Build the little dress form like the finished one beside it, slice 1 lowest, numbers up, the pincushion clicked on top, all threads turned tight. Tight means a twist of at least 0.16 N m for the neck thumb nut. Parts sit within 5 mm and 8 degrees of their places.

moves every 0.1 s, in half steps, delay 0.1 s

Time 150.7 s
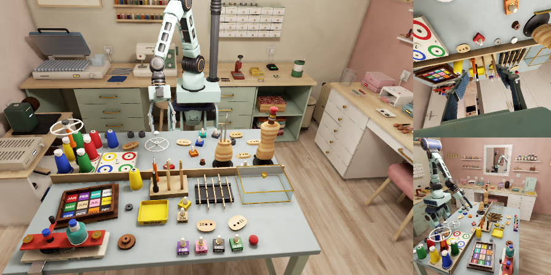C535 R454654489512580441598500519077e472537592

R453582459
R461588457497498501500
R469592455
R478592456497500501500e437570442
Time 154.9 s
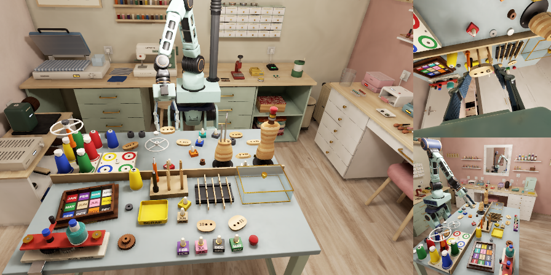C535 R463645484511577438598501518065e476536594

R556418520500502500500
R561418519
R571426518501502498500
R576436514501504498500
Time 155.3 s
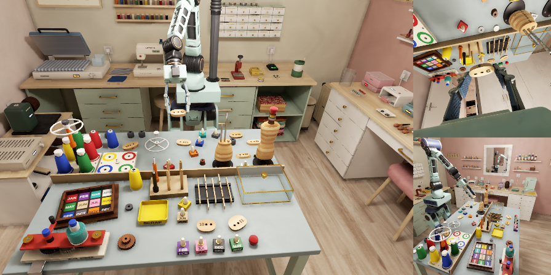C535 R476626489510577437599501517065e484532610

R585450511500506500500
R595464507500504500500
R600484501501504498500
R602504495501506498500
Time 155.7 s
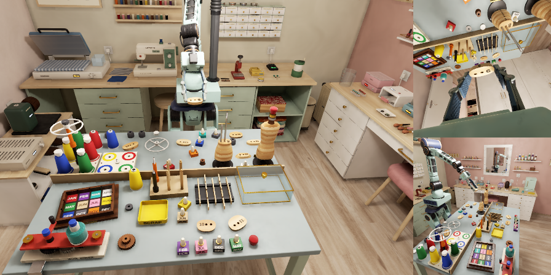C535 R495614492508577437599501514065e488532619

R604514492500506500500
R599518493498506499500
R585520496499504497500
R569522496499504497500
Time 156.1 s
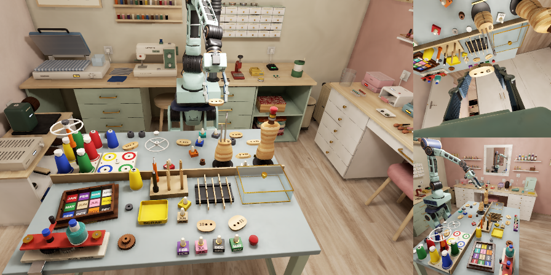C535 R517616491506577437600501510065e489532614

R538526495
R515530498
R503520502
R499506502
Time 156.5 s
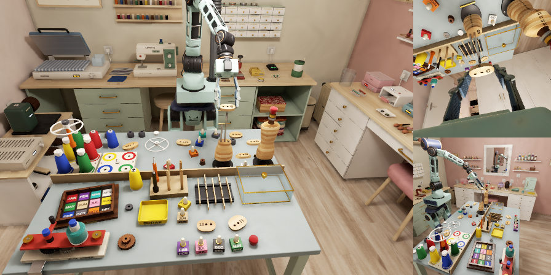C535 R527622490505577437600500508065e490533608

hold
hold
hold
hold
R500504500
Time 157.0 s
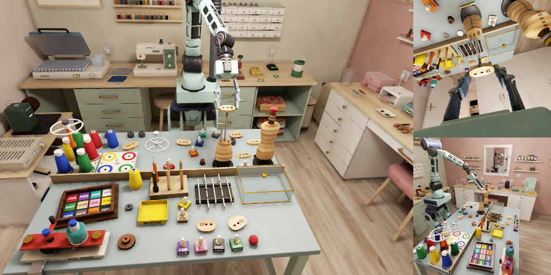C535 R527623490506577437600500508065e490533607

R498510499
R498514499
R500516500
R500520500502502501500
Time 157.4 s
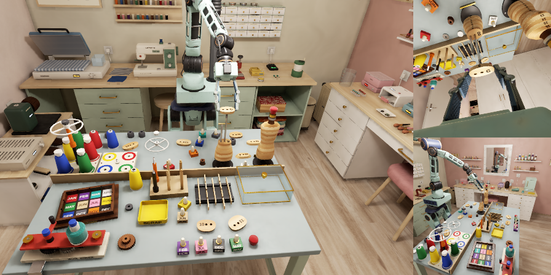C535 R527625490506577437600499508065e489533606

R500522500
R500524500500500500500
R498524499
R498518499
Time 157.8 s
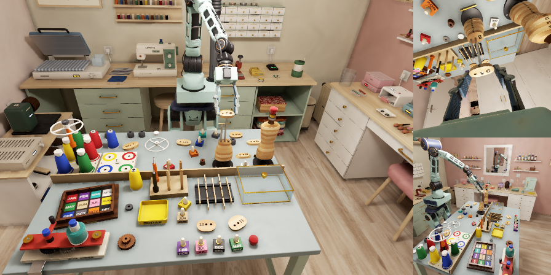C535 R527630490505578437600500508065e489533604

R500512500
R500506500
R502502501
R501502503
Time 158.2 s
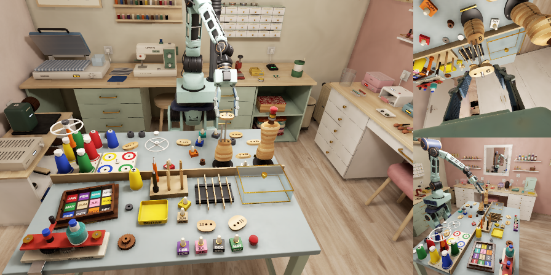C535 R527632490505578437600500508065e490534602

R502504504
hold
R503504502
R502502501
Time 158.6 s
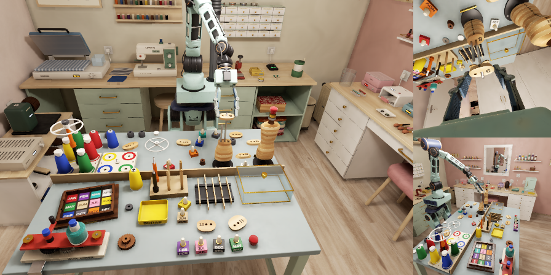C535 R527633490505578437600500508065e490534602

R500502500
R498502499
hold
hold
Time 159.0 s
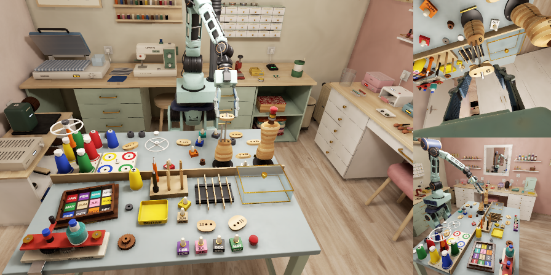C535 R527633490505578437600500508065e490534602

hold
R500518500
R500536500
R498538499
R500530500
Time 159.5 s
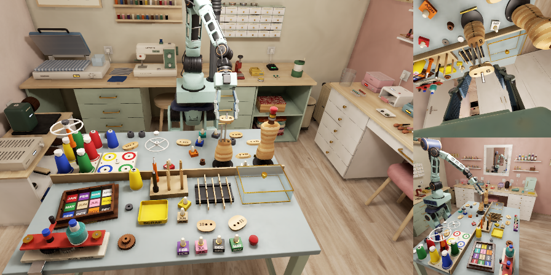C535 R527637490505578437600500508065e490534600

R500534500
R500542500
R500562500
R498578499
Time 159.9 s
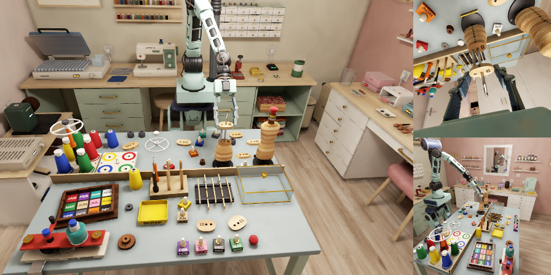C535 R527645490505578438600500508065e491536595

R500576500
R500560500
R499542502
R500522500
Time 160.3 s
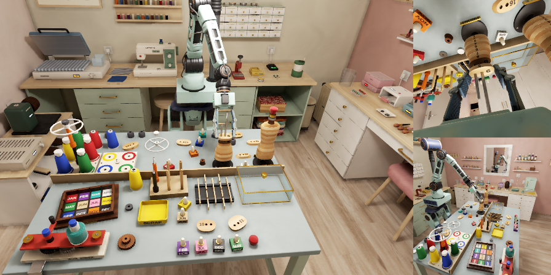C535 R527661490505578438600500508065e496540585

R500510500
R500502500
hold
hold
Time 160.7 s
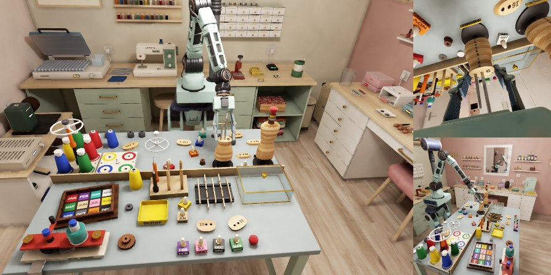C535 R527664490505578438600500508065e496541582

R500500500500500500516
hold
hold
hold
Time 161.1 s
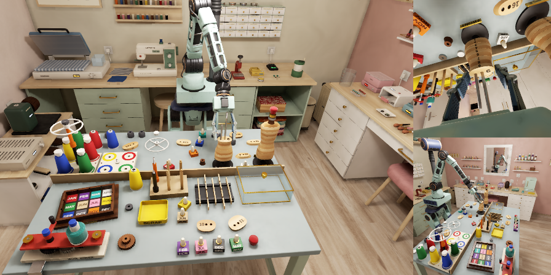C535 R527664490505578438600500508077e496541582

R499492506
R498478518
R498458518
R498442503
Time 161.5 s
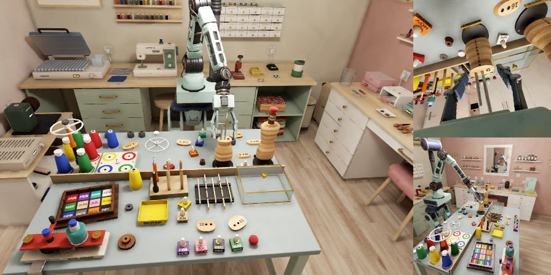C535 R526662492505578438600500508081e496539585

R500438474
R504446444
R505456428
R503456427
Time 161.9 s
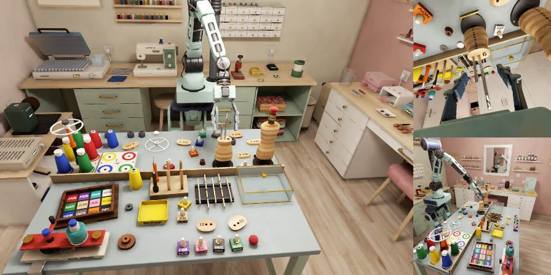C535 R527649487505578437600500508081e494537591

R502454440
R501458461e482506484
R501470479
hold
